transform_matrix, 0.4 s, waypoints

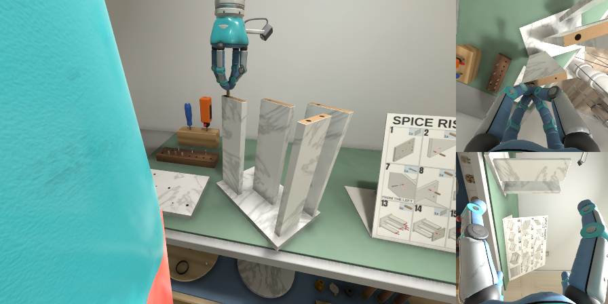R 351 -80 167, 59 81 -1, 57 -41 71, 126, tips 0 -86 115, 86 0 115, 0 86 115, -86 0 115. L 350 455 334, -1 3 -100, 51 -86 -3, 1, tips 0 7 123, 8 0 122, 0 -8 123, -7 0 123. Base. Head 59 30. Camera 122 78 399, 45 74 -50, 86 -52 0
right matrix: -0.564 0.574 0.593 0.351 0.425 -0.414 0.805 -0.080 0.708 0.706 -0.011 0.167; gripper: 0.126; thumb: 0.000 -0.086 0.115; index: 0.086 0.000 0.115; middle: 0.000 0.086 0.115; ring: -0.086 0.000 0.115
left matrix: 0.860 0.510 -0.010 0.350 0.510 -0.859 0.031 0.455 0.008 -0.032 -0.999 0.334; gripper: 0.001; thumb: 0.000 0.007 0.123; index: 0.008 0.000 0.122; middle: 0.000 -0.008 0.123; ring: -0.007 0.000 0.123
base: 0.000 0.000 0.000
head: 1.029 0.522

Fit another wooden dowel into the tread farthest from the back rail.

right matrix: -0.569 0.577 0.586 0.351 0.420 -0.409 0.810 -0.080 0.707 0.707 -0.010 0.167; middle: 0.000 0.087 0.114
left matrix: 0.860 0.511 -0.008 0.350 0.511 -0.859 0.031 0.455 0.009 -0.030 -1.000 0.324; gripper: 0.000; thumb: 0.000 -0.011 0.109; index: -0.019 0.000 0.102; middle: 0.000 0.021 0.100; ring: 0.021 0.000 0.101
head: 1.027 0.523
